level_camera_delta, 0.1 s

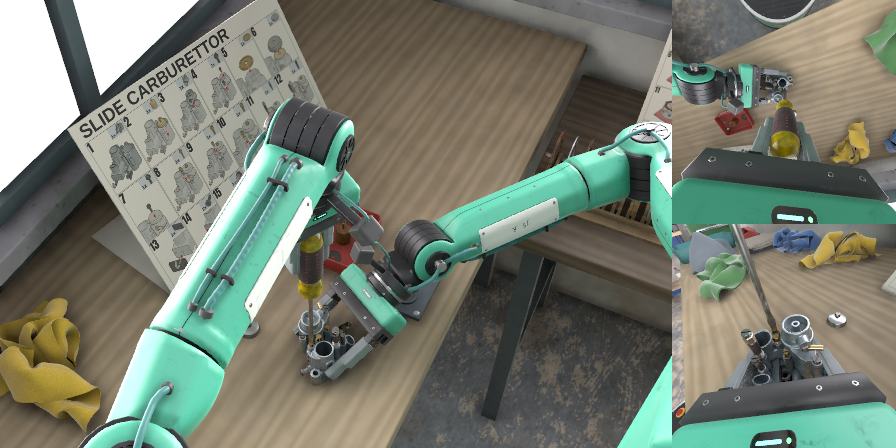R -32 1033 648, -74 47 -49, -55 0 83, 75. L -41 805 637, -5 100 6, -84 -1 -54, 31. Base. Camera 1053, -1 76 65, 100 1 0

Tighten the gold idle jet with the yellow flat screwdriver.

R500500500500500500490 L500495500500514500469 B500500500
